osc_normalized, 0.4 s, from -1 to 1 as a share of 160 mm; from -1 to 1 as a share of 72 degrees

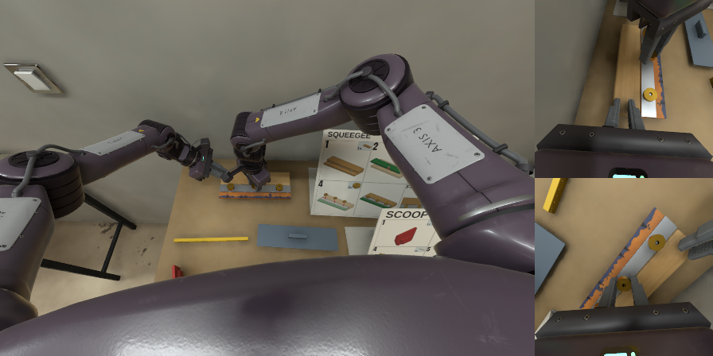R 492 -19 890, 0 -1 -100, 84 55 0, 25. L 558 86 882, -10 -64 -76, -99 15 0, 13. Base. Head -8 60. Camera 122 -8 1584, 49 -7 -87, -14 -99 0

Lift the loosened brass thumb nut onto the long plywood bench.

[0.001, -0.002, 0.086, 0.000, 0.000, 0.000, 0.77, 0.000, 0.000, 0.000, 0.000, 0.000, 0.000, 0.76, 0.000, 0.000, 0.000, 0.000, 0.000]
